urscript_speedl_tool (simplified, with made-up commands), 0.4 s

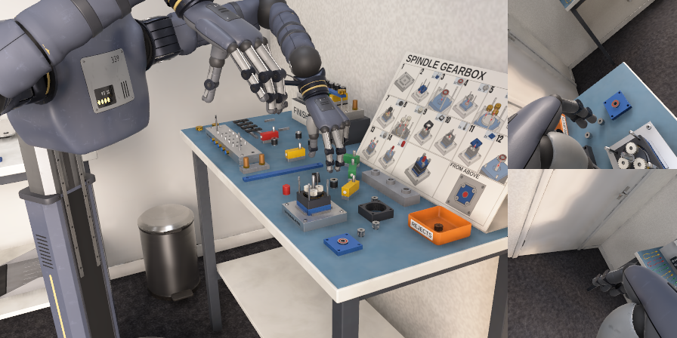R -26 192 730, 0 100 0, 87 0 -49, 96, tips 15 -12 123, 21 106 124, 4 106 125, -13 107 122, -28 104 102. L 129 432 1086, 0 100 0, -39 0 92, 80, tips 15 2 124, 23 -92 126, 6 -94 125, -10 -40 66, -21 -39 59. Base. Camera 575, -2 38 92, 100 5 0

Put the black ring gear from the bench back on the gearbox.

right: speedl(in_tool([0.000, 0.000, 0.000, 0.00, 0.00, 0.00]), a=5)
right: rq_move(0)
right: set_thumb([0.000, 0.000, 0.000])
right: set_index([0.000, 0.000, 0.000])
right: set_middle([0.000, 0.000, 0.000])
right: set_ring([0.000, 0.000, 0.000])
right: set_little([0.000, 0.000, 0.000])
left: speedl(in_tool([-0.179, -0.086, 0.034, 0.00, 0.00, 0.00]), a=5)
left: rq_move(58)
left: set_thumb([-0.001, 0.000, 0.001])
left: set_index([0.000, 0.004, 0.000])
left: set_middle([0.000, 0.007, 0.000])
left: set_ring([0.000, 0.000, 0.000])
left: set_little([0.000, 0.000, 0.000])
set_base([0.000, 0.000, 0.000])
